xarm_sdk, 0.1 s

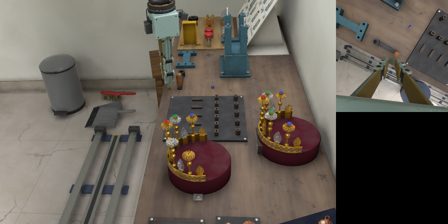R 476 708 61, 0 0 -100, 35 -94 0, 25. Camera 657 -476 730, -13 81 -57, 99 11 -8
arm.set_servo_cartesian([475.8, 707.6, 60.8, -179.9, 0.0, 20.2])
arm.set_gripper_position(121)

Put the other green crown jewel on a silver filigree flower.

arm.set_servo_cartesian([475.8, 707.6, 59.8, -179.9, 0.0, 20.2])
